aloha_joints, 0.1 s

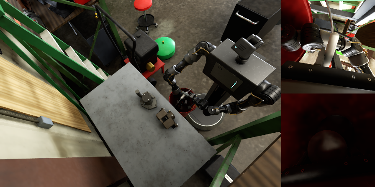R joints 46 22 -123 79 -20 -26 -84, 324 -156 690, 6 20 -98, 67 -74 -11, 83. L joints -1 -6 -32 106 -57 -30 -77, 318 -187 1041, 13 -96 -26, 4 -25 97, 19. Torso joints 921. Camera 792 135 2392, -11 -40 -91, -77 61 -18
[-0.015, -0.105, -0.550, 1.848, -0.987, -0.528, -1.348, 0.17, 0.804, 0.383, -2.154, 1.377, -0.348, -0.455, -1.474, 0.75, 0.921]

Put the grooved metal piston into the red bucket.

[-0.016, -0.105, -0.551, 1.852, -0.986, -0.528, -1.350, 0.00, 0.722, 0.291, -2.149, 1.210, -0.352, -0.570, -1.426, 0.66, 0.922]
